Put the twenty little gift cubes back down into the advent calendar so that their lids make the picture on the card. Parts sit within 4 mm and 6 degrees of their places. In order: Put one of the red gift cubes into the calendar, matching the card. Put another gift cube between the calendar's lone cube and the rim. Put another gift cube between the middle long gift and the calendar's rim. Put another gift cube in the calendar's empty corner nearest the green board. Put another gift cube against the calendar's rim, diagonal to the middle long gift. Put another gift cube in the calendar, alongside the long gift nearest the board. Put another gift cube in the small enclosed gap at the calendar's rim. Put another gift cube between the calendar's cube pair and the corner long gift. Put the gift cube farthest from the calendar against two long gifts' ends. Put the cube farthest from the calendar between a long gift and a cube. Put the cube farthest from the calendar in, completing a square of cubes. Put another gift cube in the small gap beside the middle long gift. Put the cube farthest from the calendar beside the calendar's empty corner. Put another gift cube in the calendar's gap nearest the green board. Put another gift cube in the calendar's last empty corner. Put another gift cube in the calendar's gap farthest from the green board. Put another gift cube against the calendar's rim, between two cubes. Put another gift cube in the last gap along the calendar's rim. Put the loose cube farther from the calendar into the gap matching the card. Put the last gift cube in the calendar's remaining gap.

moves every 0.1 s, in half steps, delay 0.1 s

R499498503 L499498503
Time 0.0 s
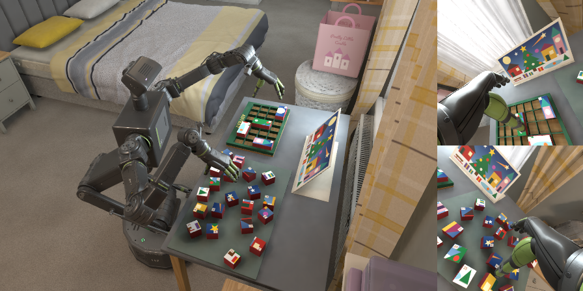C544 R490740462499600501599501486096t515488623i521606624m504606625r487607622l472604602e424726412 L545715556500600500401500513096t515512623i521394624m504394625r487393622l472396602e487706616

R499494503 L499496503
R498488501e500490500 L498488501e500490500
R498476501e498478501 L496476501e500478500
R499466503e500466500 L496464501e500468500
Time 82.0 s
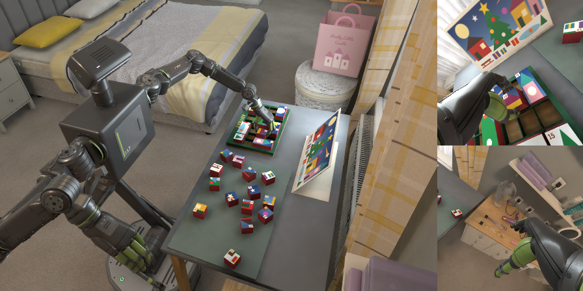C544 R434687352500600500593500463096t515488623i521606624m504606625r487607622l472604602e349680351 L542773562489599496408491537041t515482625i524426626m506426625r490457556l478458551e461689593

L490504497507500484500
L490502496506500487500
L492500497503500492500
hold
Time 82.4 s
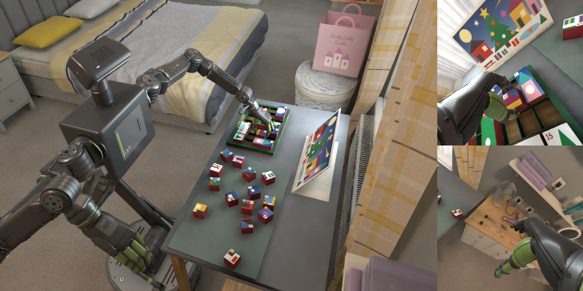C544 R434687352500600500593500463096t515488623i521606624m504606625r487607622l472604602e349680351 L541775562498600500407499537041t515482625i524427626m506426625r490457556l478458551e459688595

hold
hold
L500506500
L500514500
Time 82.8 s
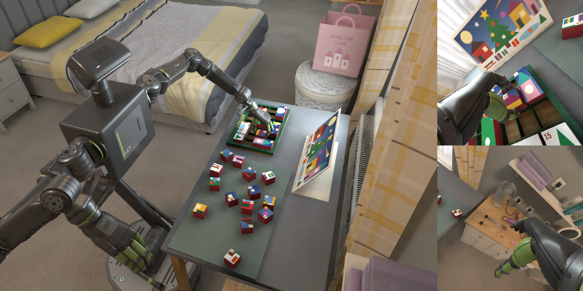C544 R434687352500600500593500463096t515488623i521606624m504606625r487607622l472604602e349680351 L541775562500600500407500537041t515482625i524427626m506426625r490457556l478458551e458688595

L497514499
L497508499t502488498i500506499m499505499
Lt501496500i500502500m500502500
Lt500501500i500499500m500499500
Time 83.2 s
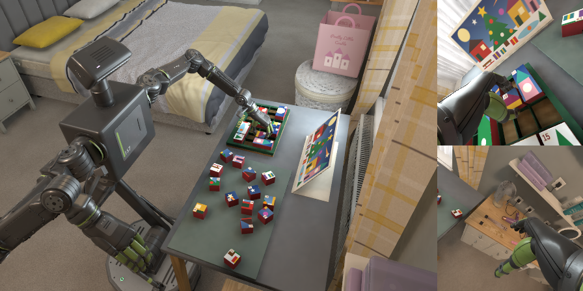C544 R434687352500600500593500463096t515488623i521606624m504606625r487607622l472604602e349680351 L541778562500600500407500537041t515482625i524426626m506426625r490457556l478458551e459689595

Lt500503500i500497500m500497500
Lt500504500i500496500m500496500
hold
L500498500t500501500r500502502l500501501
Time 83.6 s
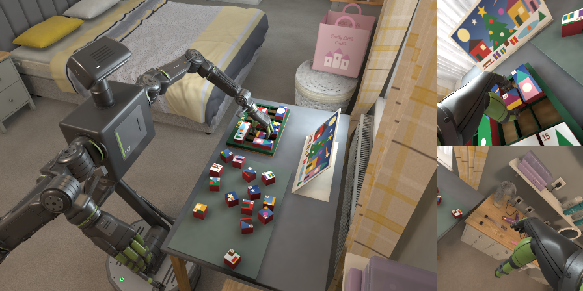C544 R434687352500600500593500463096t515488623i521606624m504606625r487607622l472604602e349680351 L541778562500600500407500537048t515486625i524423626m506422626r490457556l478458551e459689595

Lr500502506l501502505
L500494500t500502500i500496500m500496500r500500505l500501504
L500472500r500500503l500501503
L499448496r500500502l500500502
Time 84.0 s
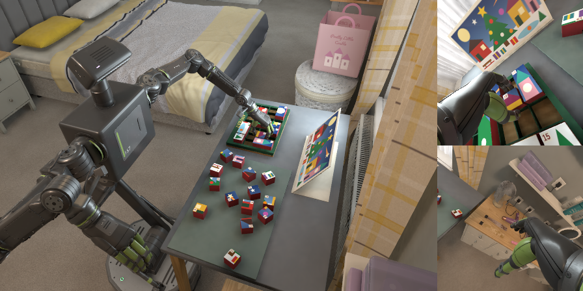C544 R434687352500600500593500463096t515488623i521606624m504606625r487607622l472604602e349680351 L541777562499600500407499537053t515487625i524420626m506420626r490459561l478460555e459689595

L492446484500504500500r500500502
L482460466500508500500r500500502l501500502
L473474438500516500500r500500502
L464482409500522500500r500500502l500500502
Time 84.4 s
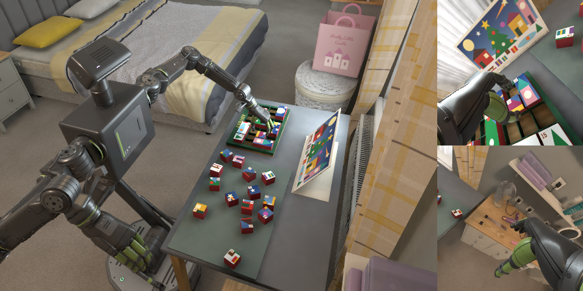C544 R434687352500600500593500463096t515488623i521606624m504606625r487607622l472604602e349680351 L538767557500600500409500541055t515488625i524418626m506418626r490459563l479460557e456686597

L456490388500528500500r500500502
L449496378500530500500
L448500374500532500500r500501501
L447500372500532500500l501501501e540514476
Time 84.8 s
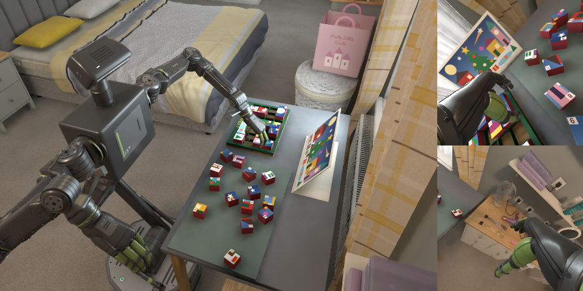C544 R434687352500600500593500463096t515488623i521606624m504606625r487607622l472604602e349680351 L529766533500600501419500559055t515488625i524418626m506418626r490459566l478460559e458687596

L448498374500532500500
L450496374498532501500
L448500374498532501500
L449500376500530500500
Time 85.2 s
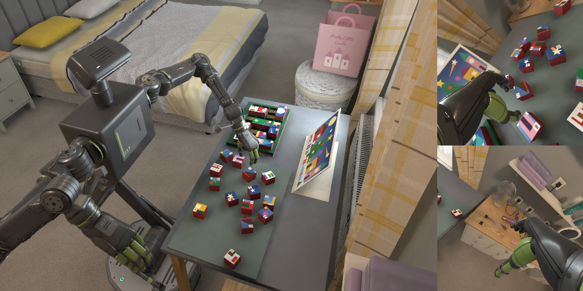C544 R434687352500600500593500463096t515488623i521606624m504606625r487607622l472604602e349680351 L518766506500600500435500576055t515488625i524418626m506418626r490460566l479461560e467691589

L446500375500532500500
L449502378500532500500e560528424
L455508391500528500500e555522422
L461512406500524500500
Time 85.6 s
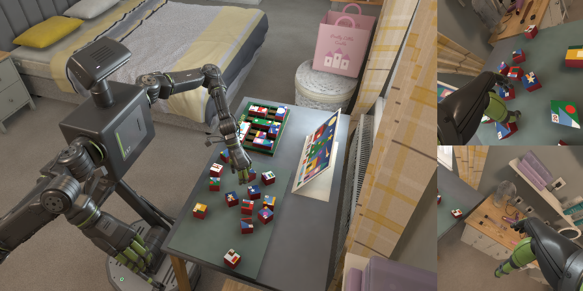C544 R434687352500600500593500463096t515488623i521606624m504606625r487607622l472604602e349680351 L507767479500600501455499589055t515488625i524418626m506418626r490460566l479461560e480698575

L468516431500518500500
L480514454498512501500
L490506480
hold
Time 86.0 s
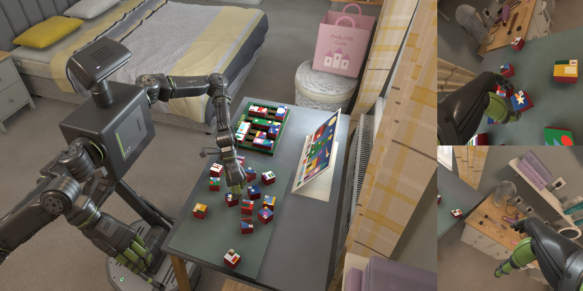C544 R434687352500600500593500463096t515488623i521606624m504606625r487607622l472604602e349680351 L501770465500600501465499594055t515488625i524418626m506418626r490460566l479461560e487702562

L499498503499500498500
L499498503
hold
hold
hold
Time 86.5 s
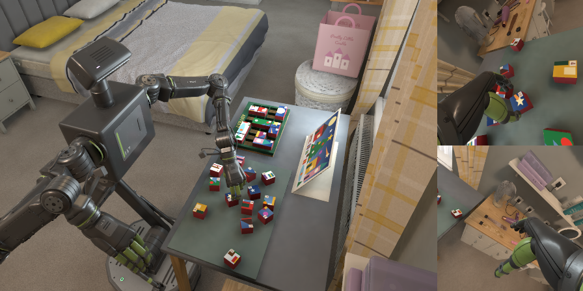C544 R434687352500600500593500463096t515488623i521606624m504606625r487607622l472604602e349680351 L501770465501600501466500594056t515488625i524418626m506418626r490460566l479461560e487703561

L500498504
L500498506
hold
hold
hold
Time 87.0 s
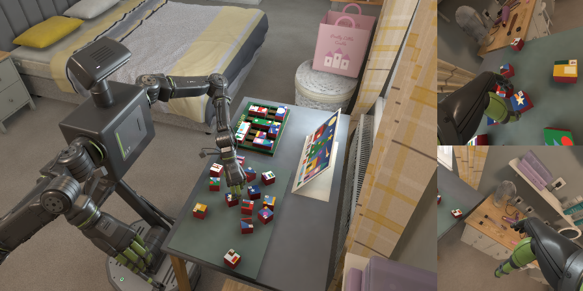C544 R434687352500600500593500463096t515488623i521606624m504606625r487607622l472604602e349680351 L501770465501600501466500594056t515488625i524418626m506418626r490460566l479461560e487703562

L498510501
L496524501
L497532503
L497530503t500496500i500504500m500505500
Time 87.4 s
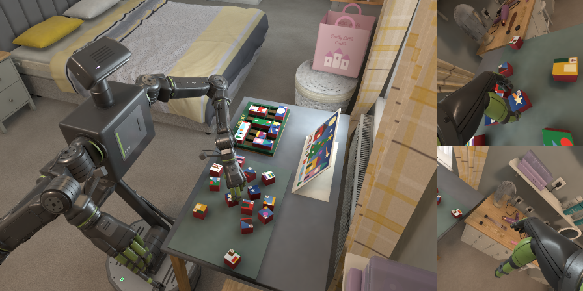C544 R434687352500600500593500463096t515488623i521606624m504606625r487607622l472604602e349680351 L501773465501600501466500594056t515488625i524418626m506418626r490460566l479461560e487704561

L499522503
L499512503t500495500i500505500m500505500
L498504501t500496500i500506500m500506500
Lt500496500i500506500m500506500
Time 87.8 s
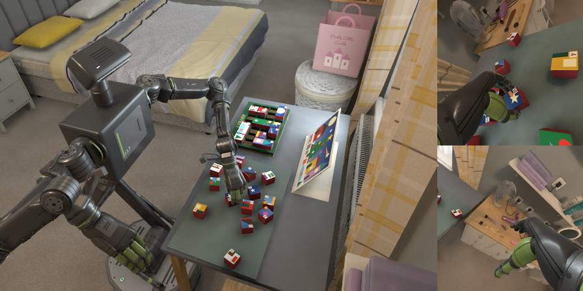C544 R434687352500600500593500463096t515488623i521606624m504606625r487607622l472604602e349680351 L501778466501600501466500594046t515484625i524423626m506423626r490460566l479461560e486707561

Lt500500499i500506500m500506500
Lt500496499i500502499m500501499
L499496503t501489498i499504499m500503498r500500498l500499498
L499484503t501482497i499505498m500504498r500500497l501500497
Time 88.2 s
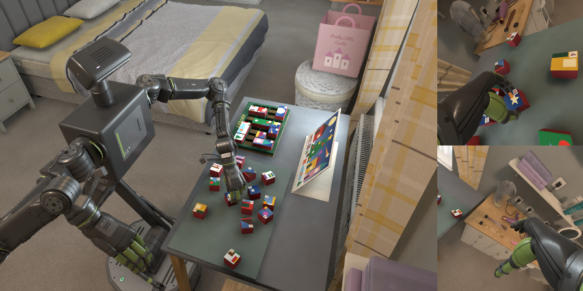C544 R434687352500600500593500463096t515488623i521606624m504606625r487607622l472604602e349680351 L501778465501600501466500594043t515484624i524427626m506427625r490460566l479461560e486707561

L499466503i499507499m500506499r500500497l501500497
L499448503i499508499m500507499r500500497l501500497
L500440504500498500500m500508498r500500497
L506444515500490500500r500500497l500500498e501468514
